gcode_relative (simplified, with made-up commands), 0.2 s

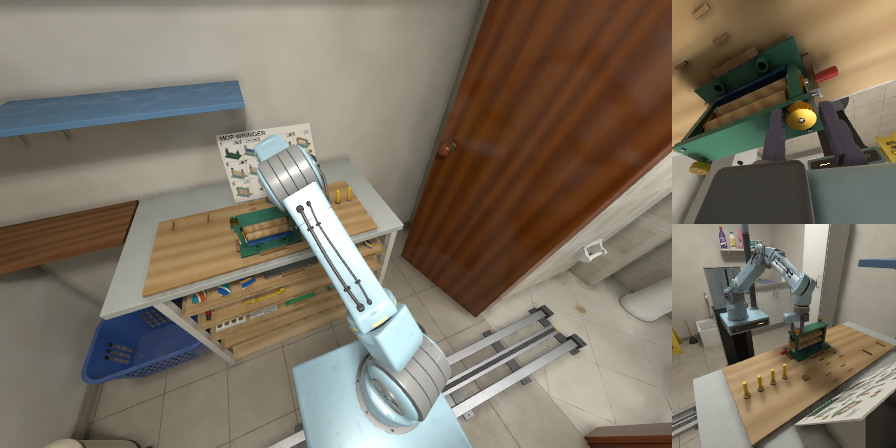R 680 117 1012, 0 -1 -100, -21 -98 1, 35. Base. Camera 16 156 1544, 65 -25 -72, -35 -94 0

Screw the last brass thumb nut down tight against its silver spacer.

G91 G1 X-7.0 Y-0.4 Z0.3 A0.3 B0.5 C24.4 S35.3
